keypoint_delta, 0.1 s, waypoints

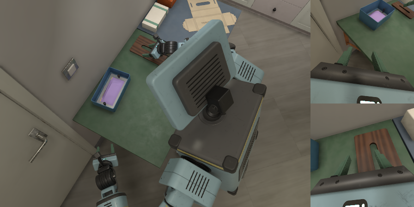R -13 1242 840, -65 67 36, 48 0 88, 71. L -219 1185 214, -18 61 77, 98 1 22, 59. Base. Camera 1302, 3 93 36, 100 -3 0

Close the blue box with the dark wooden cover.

R499510500499500500499500500 L499499500502502500502502500 B500500500
